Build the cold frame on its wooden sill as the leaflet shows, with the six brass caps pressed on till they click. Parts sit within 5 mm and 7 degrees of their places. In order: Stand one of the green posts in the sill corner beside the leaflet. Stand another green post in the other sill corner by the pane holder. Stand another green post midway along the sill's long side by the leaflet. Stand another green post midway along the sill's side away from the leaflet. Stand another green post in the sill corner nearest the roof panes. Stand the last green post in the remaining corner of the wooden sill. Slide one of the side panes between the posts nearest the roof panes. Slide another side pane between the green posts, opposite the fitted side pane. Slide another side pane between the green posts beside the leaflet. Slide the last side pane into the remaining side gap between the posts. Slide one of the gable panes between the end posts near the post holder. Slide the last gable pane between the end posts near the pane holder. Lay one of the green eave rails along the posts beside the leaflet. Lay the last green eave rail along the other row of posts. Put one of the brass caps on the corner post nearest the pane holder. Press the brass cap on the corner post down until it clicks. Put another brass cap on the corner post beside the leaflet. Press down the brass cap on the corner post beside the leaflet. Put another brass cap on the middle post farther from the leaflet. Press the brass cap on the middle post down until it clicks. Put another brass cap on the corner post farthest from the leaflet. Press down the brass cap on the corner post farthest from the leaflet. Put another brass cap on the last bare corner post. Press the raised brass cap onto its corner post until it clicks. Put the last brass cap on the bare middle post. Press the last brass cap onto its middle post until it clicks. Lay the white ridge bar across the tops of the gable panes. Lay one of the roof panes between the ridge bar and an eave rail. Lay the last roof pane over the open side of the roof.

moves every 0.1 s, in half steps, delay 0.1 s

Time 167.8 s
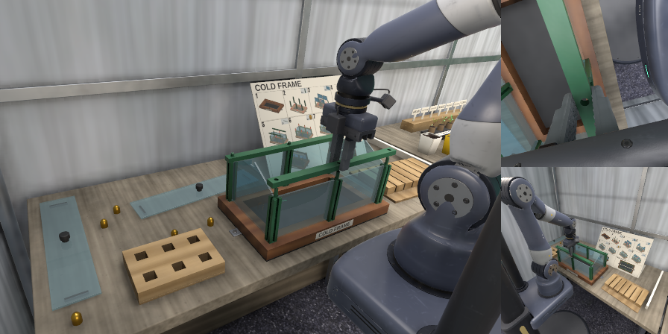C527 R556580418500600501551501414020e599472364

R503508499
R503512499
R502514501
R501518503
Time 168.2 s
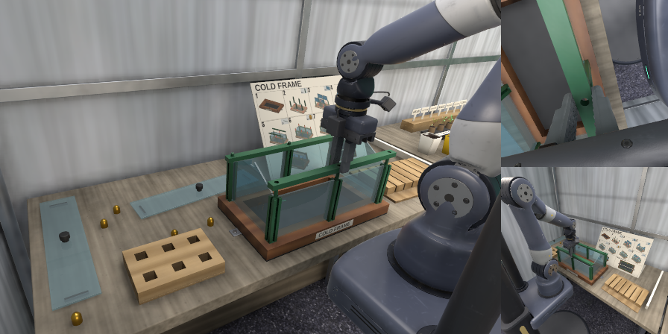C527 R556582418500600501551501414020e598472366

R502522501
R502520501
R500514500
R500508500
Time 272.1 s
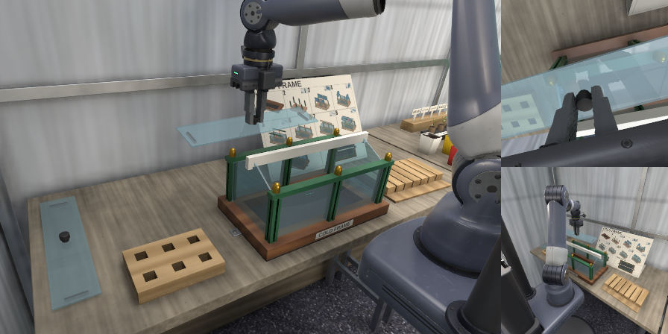C527 R514565440496600504583501556019e585478398

R603494469529506517500
R603496469529506517500
R600500470528506516500
R598506469524504514500
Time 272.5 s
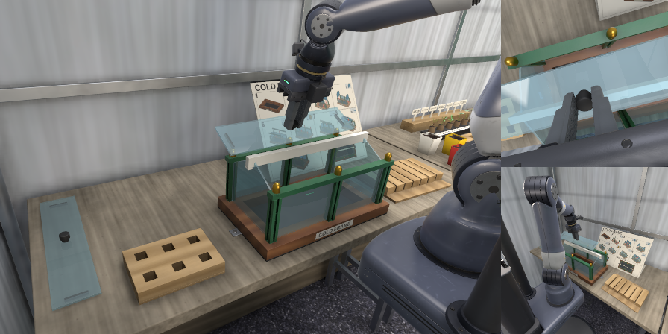C527 R536564433483595527585500552019e613472382

R586516472515502510500
R571526475507502504500
R543530486
R521528493
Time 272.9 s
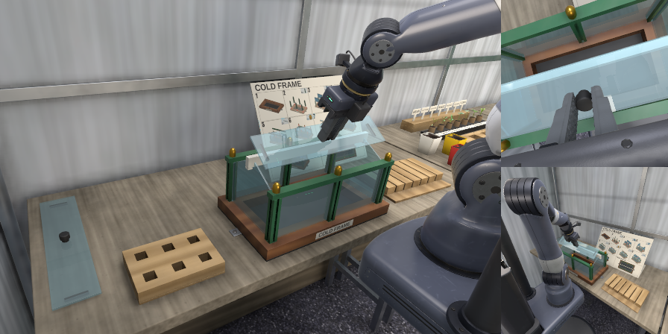C527 R551569427479592534586500551019e628474375

R507514499500500500500
R502504501
hold
hold
hold
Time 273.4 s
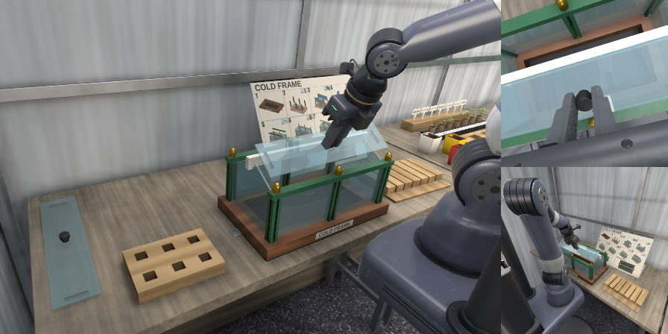C527 R551571427479592534586500551019e628474375

hold
hold
R499500502
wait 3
R501508498
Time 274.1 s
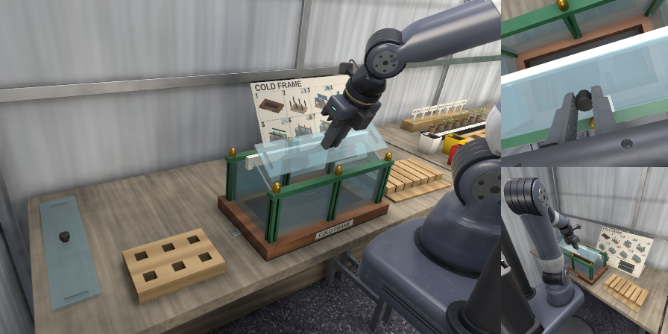C527 R551572427479592534586500551019e628474376

R501518498
R500524500
R500526500
R502524501498500499500
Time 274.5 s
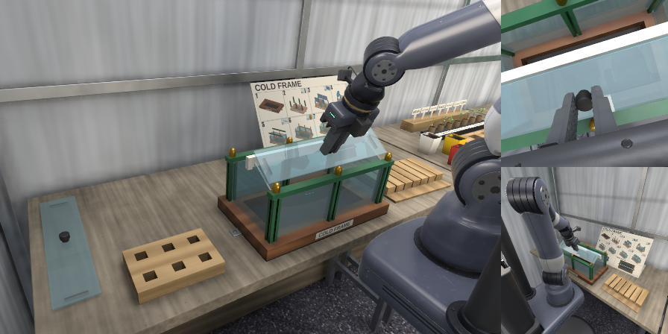C527 R551577427479592534586500551019e624473377

R503520499496500498500
R501512498493500496500
R500508500491500496500
R501506503488500492500
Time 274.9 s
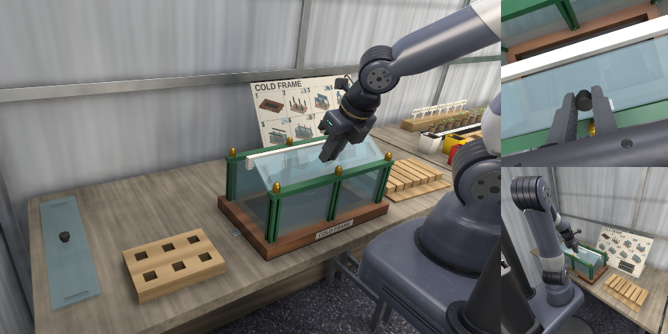C527 R551580427482594530586500551019e620472379

R502506501488500492500
R500504500493500496500
hold
hold
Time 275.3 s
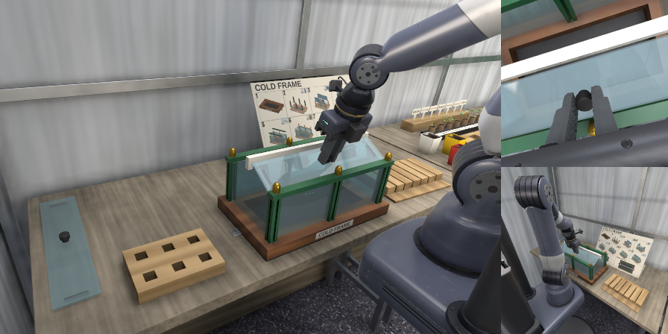C527 R551581427485596525586500551019e617472380

R502500501500500500517
hold
hold
hold
R502498501
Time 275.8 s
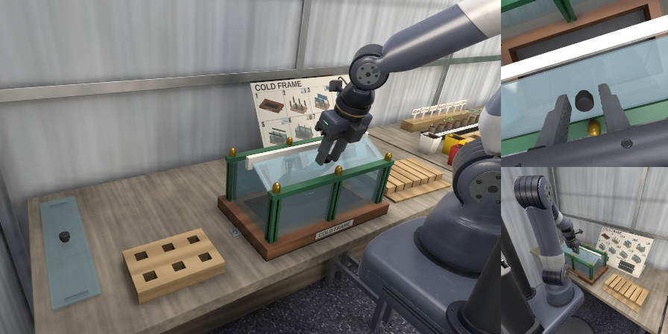C527 R551581427485596525586500551036e617472380

R502490501
R500478500
R500466500
R502460501
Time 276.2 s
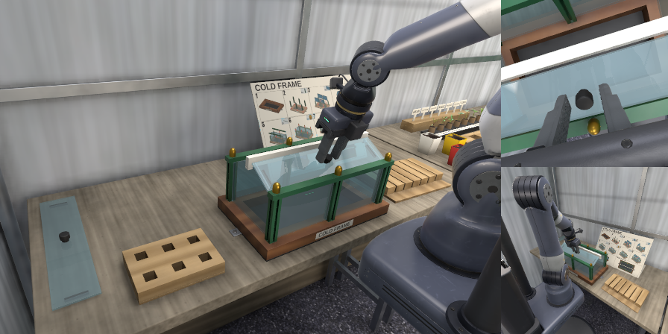C527 R551578427485596525586500551036e620472379

R502464501
R500474500
R500486500
hold
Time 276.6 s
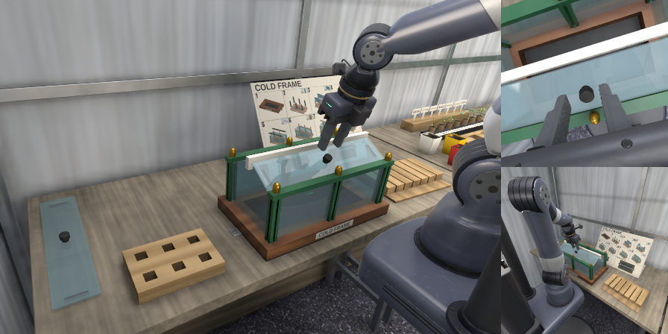C527 R551571427485596525586500551036e624473377

hold
hold
B500504500
R502500501 B500514500
B500528500
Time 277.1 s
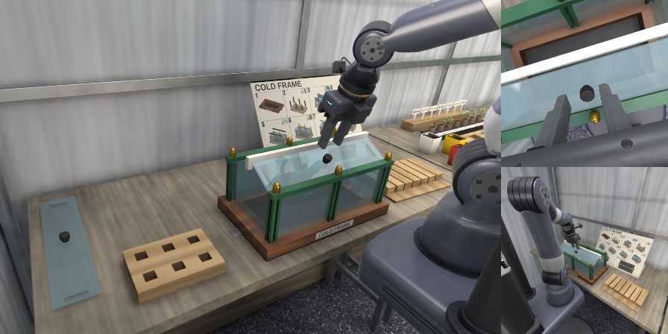C527 R550571426485596525586500551036e622473376

B500542500
B500551500
B500558501
B499559501
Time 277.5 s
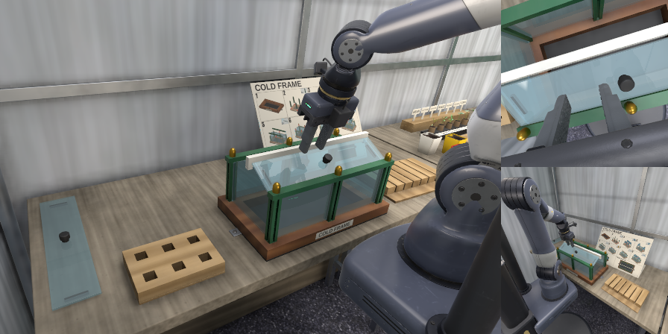C527 R534571417485596525586500551036e603473365

B499556500
B500548500
B500537500
B500524500
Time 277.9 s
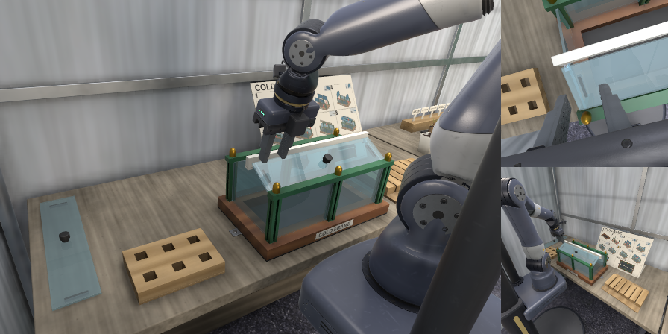C527 R514571404486596525586500551036e585473354

B500510500
hold
hold
hold
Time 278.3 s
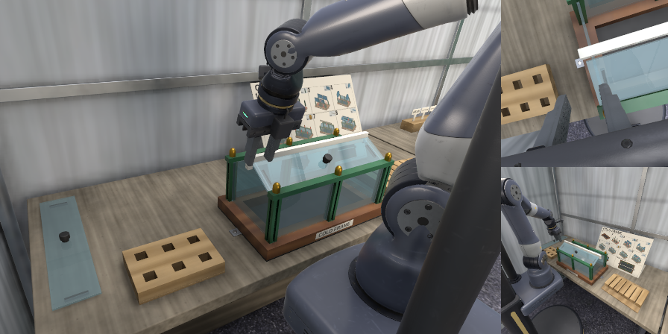C527 R511571403485596525586500551036e583473352

hold
hold
hold
R487504500
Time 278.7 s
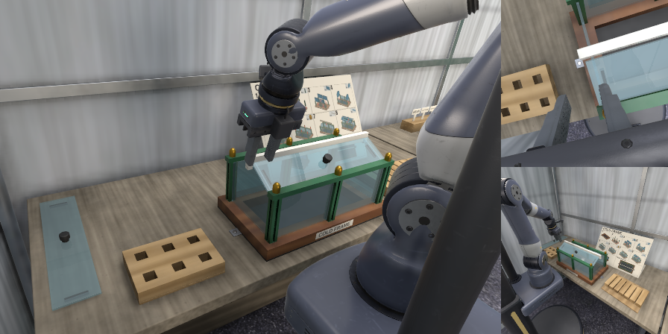C527 R510571402485596525586500551036e583473353

R469510500500496500500
R445520499500488500500
R428526497498482499500
R422526494498474499500
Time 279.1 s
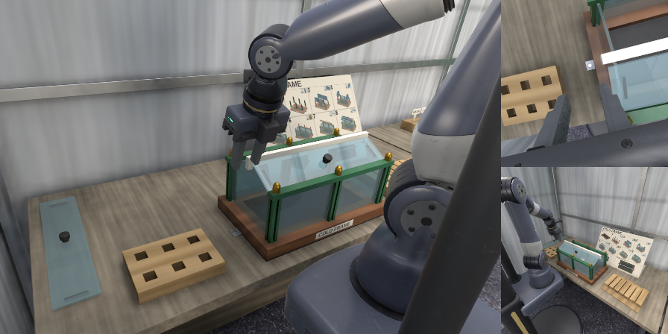C527 R499575402484596523582500558036e572472359

R428524495498466499504
R435522496498462499500
R439520496500464500500
R442518495499464502500
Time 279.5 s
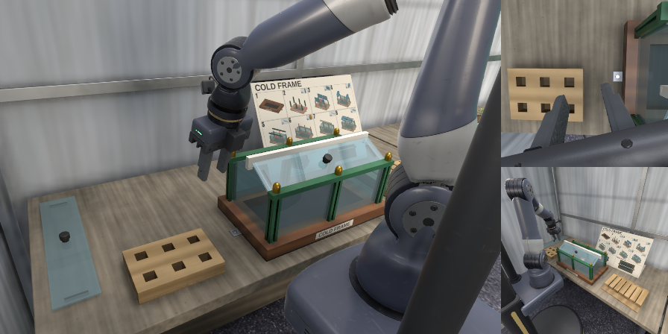C527 R484580401480596518564499577040e558473364

R442520495498464499500
R441520497498464499500
R442520495498464499500
R442520495498464499500
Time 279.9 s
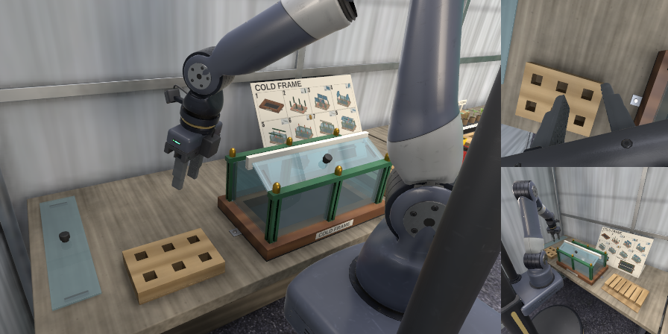C527 R471585400477597511540499592040e546476369

R442520495500464500500
R444518496500464500500
R443518494499464497500
R442520495499464497500
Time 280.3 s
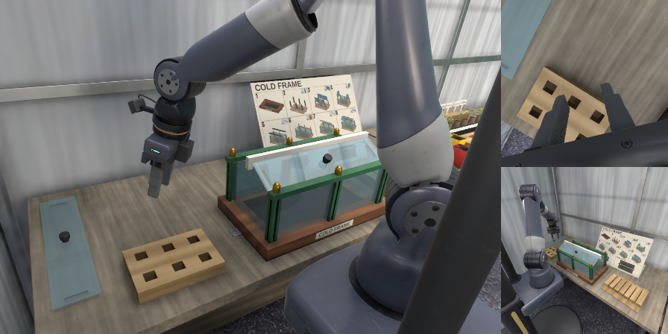C527 R457589399477597504514499599040e534481373

R442520495500464500500
R444520496500464500500
R445518494501464498500
R444518496501464498500
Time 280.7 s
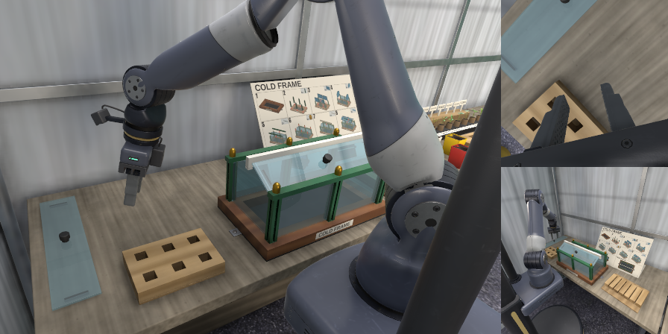C527 R444594398478598498486499599040e522489376

R444520496500466500500
R444520496500466500500
R437522495501464498500
R427528494501470498500
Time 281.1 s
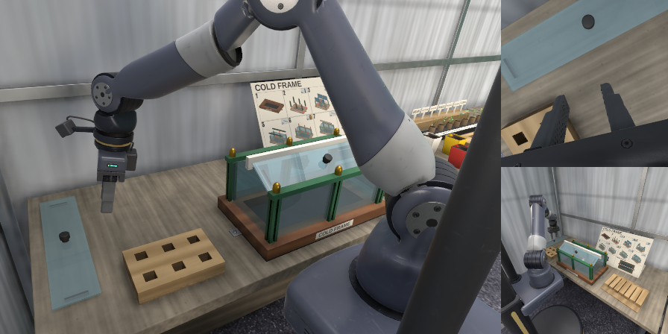C527 R431598397481598493460499592040e511498378

R415534495500476500500
R420534495499486502500
R432530497499494502500
R454524497
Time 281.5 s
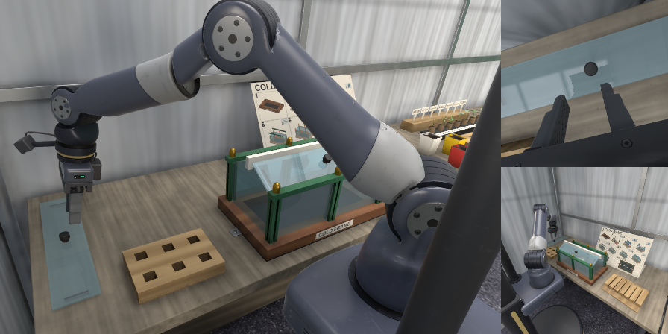C527 R413606396483598490449500586040e498514380

R474520498502500501500
R491508500
hold
R502498501
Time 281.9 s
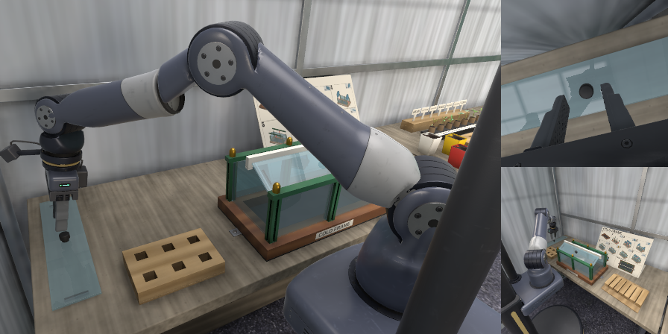C527 R409609396483598491449499586040e495519380

hold
R503500499
R503510499
R503522499
R503534499
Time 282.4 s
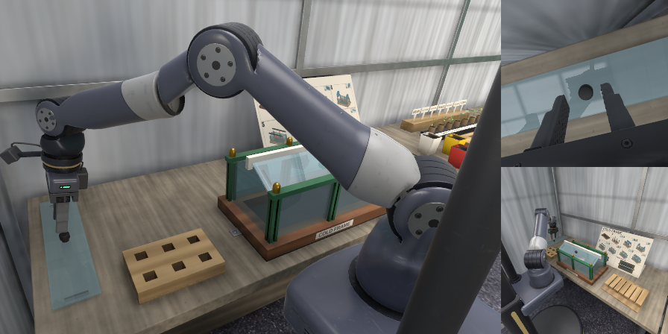C527 R409611396483598491449499586040e494520380

R503538499499502502500
R503534499
R502522501
R502510501
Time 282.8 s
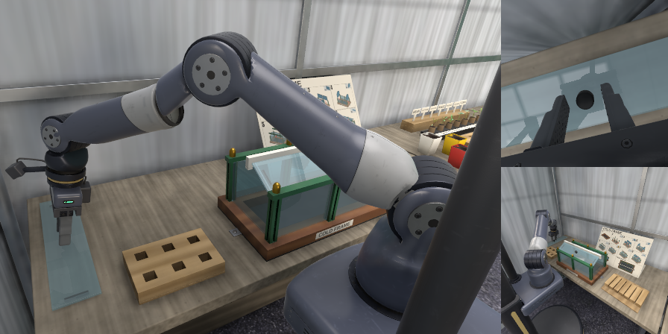C527 R409619396482598490450499587040e493524381

hold
hold
R503498499500500500460
hold
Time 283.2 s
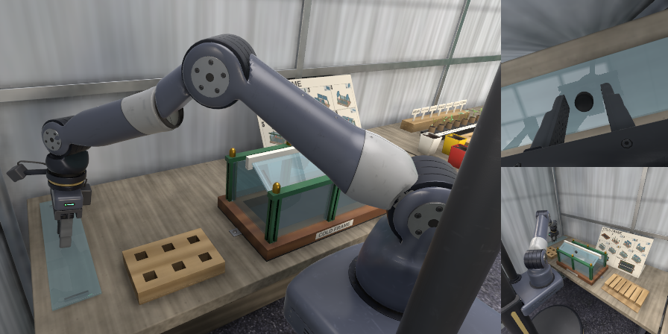C527 R409619396482598490450499587036e492524381

hold
hold
hold
hold
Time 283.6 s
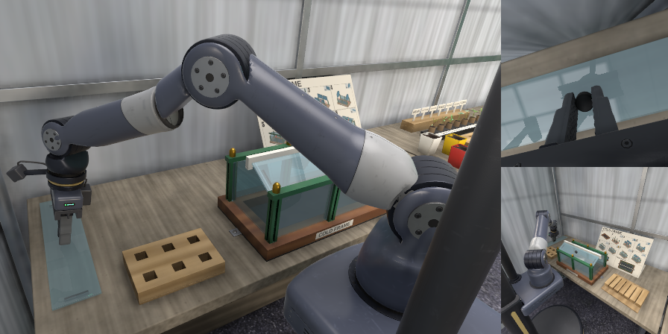C527 R409619396482598490450499587019e492524381

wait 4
R504496500
hold
hold
hold
R503488499
R504476500
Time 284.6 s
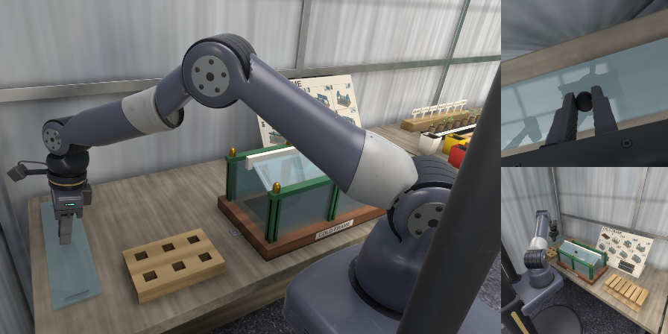C527 R410619396482598490450499587019e493523381

R510458503
R520444505501502498500
R539432515502508496500
R557426524503514495500
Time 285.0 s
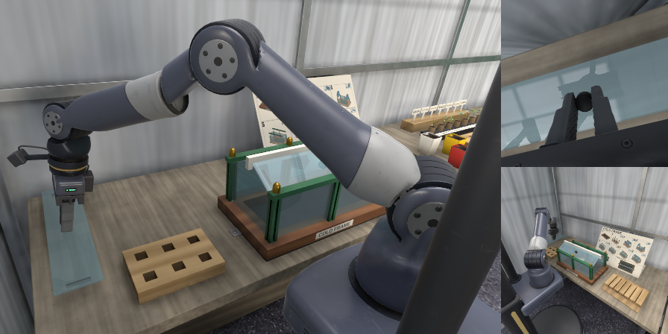C527 R414608398483598492452499588019e497515381

R574430531504522493500
R584440533503528490500
R586450534504532488500
R583458535505534487500
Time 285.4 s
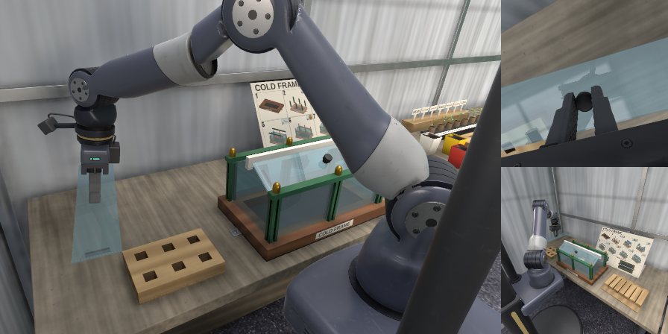C527 R431595405488599497470500596019e509500381

R581462534503534486500
R584462533503534486500
R584464533503534486500
R584464533500534487500
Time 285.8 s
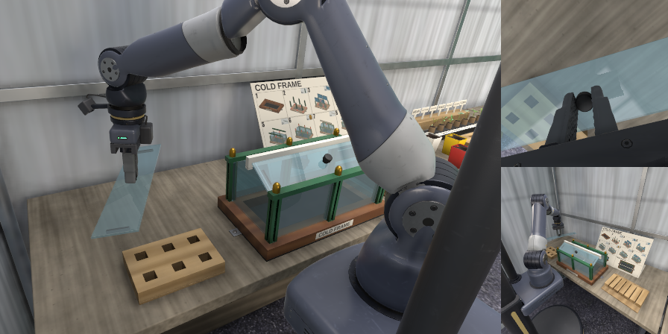C527 R449587413498600501496499600019e519492381

R584464533498534486500
R582464533498534486500
R580466532498532486500
R581466530497532487500
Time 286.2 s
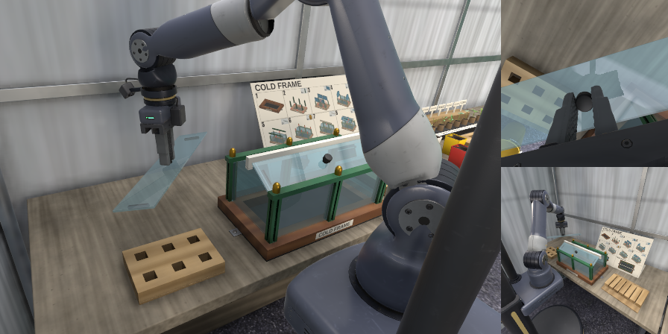C527 R466580420508600498522500598019e528487383

R583464531497534487500
R583464531496534487500
R581464530493532487500
R581464530493534487500
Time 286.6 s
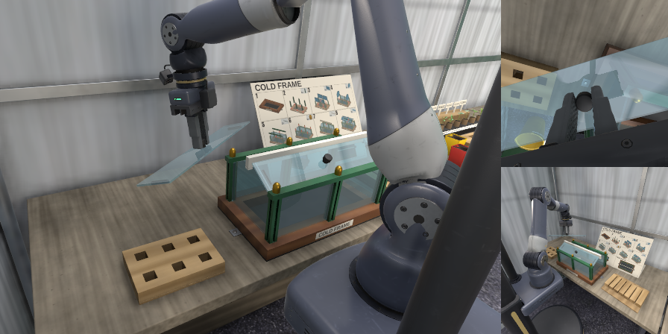C527 R484572426516598491546500589019e537483384

R581464530495534488500
R581462530495532488500
R580464527492532489500
R579464529489534490500
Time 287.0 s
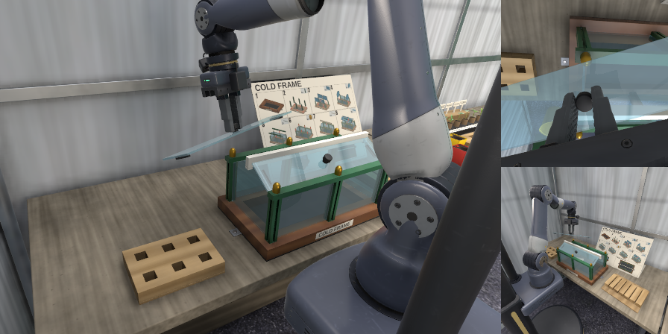C527 R502565433520596481567500574019e545480386

R581464530489532490500
R585464532491530491500
R592468535493526492500
R594480536494520495500
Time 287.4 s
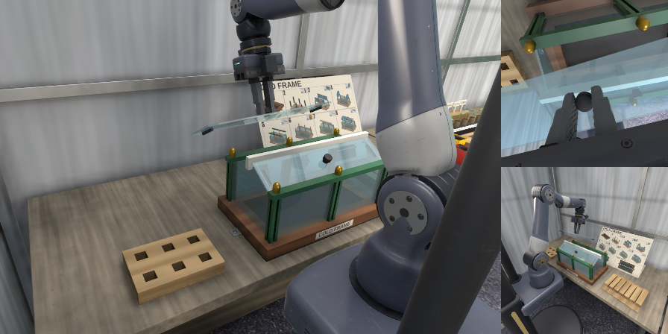C527 R520557440521593470583500556019e552480389

R592502535496514496500
R582526533499508497500
R560550523
R534560513500500500500
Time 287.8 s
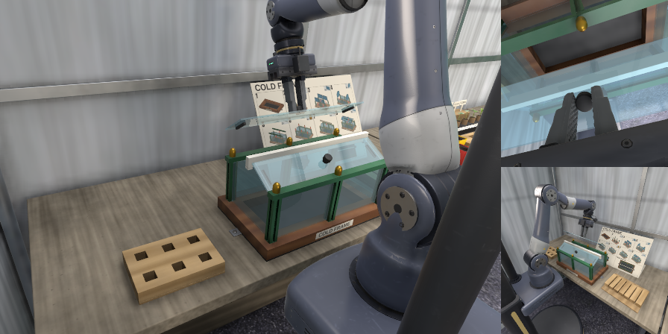C527 R538562446520592466587500550019e557480393

R515552505
R505534503
R502514501
R501504498
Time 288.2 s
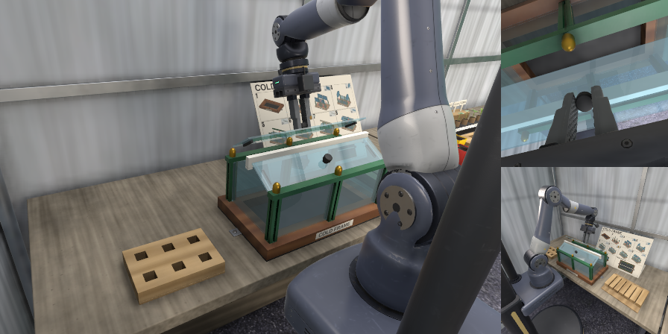C527 R539571448520592466586500550019e556482396

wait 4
R500498500
hold
hold
hold
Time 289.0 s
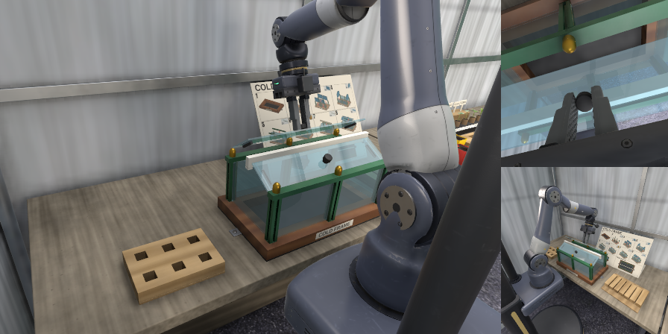C527 R539571447520592466587500550019e556482396

R499508497
R498518499498498499500
R500526500
R500528500500500500500
R501522498
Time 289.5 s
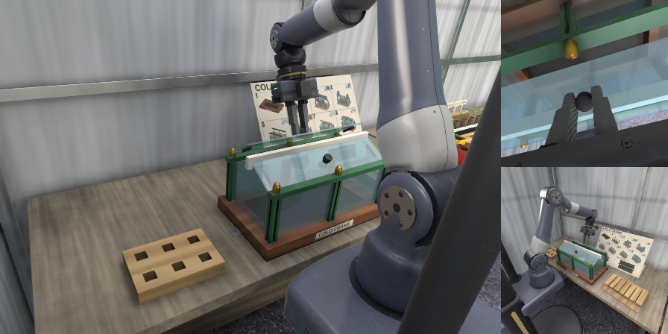C527 R539576447520592466586500551019e555483399

R501516498504500502500
R501512498507500504500
R500508500511500505500
R503508499512500508500
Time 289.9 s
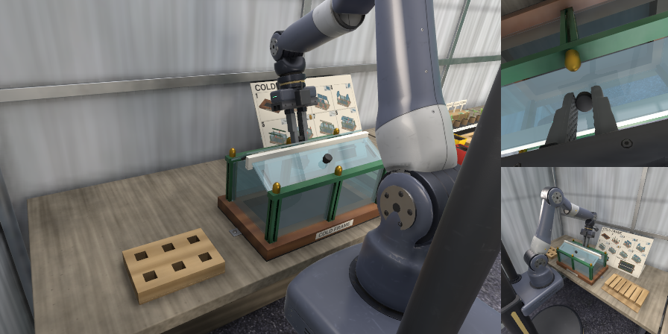C527 R539579447519593469586499551019e555482397

R503506499512500508500
R503502499509500505500
hold
hold
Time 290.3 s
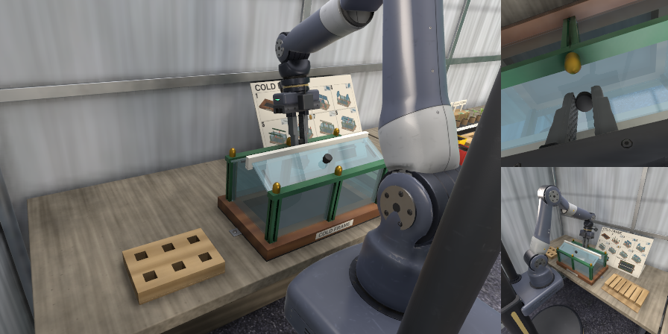C527 R539581447515596476586499551019e557481395

hold
R501500498500500500517
hold
hold
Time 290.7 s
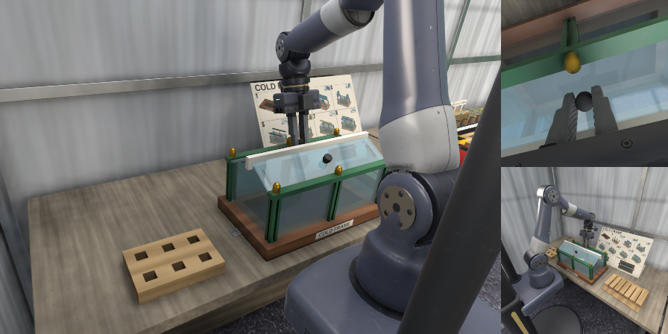C527 R539581447515596476586499551028e557481395

hold
R500494500
R501484498
R505468498500500500534
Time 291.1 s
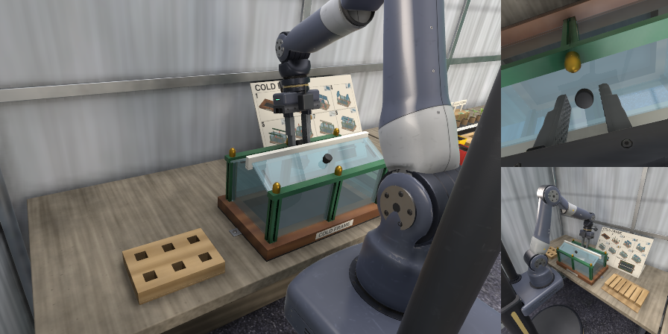C527 R539580447515596476586499551036e557480394

R513452500
R531438505506500505500
R553432506513500509500
R572432507519500512500
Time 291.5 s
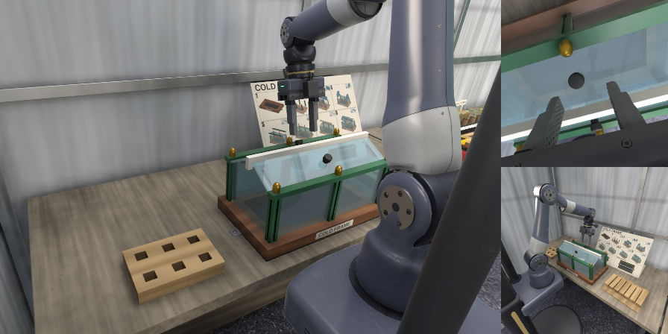C527 R543569448512597479586500551062e563477386

R585442509521500513500
R591450510521500513500
R593458511521500511500
R591464510516500508500
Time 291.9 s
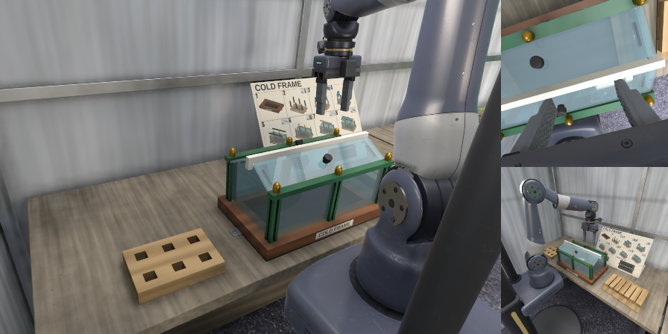C527 R562557450503600495586500551070e570473372

R581470507507500504500
R563478505
R543484504
R524492501
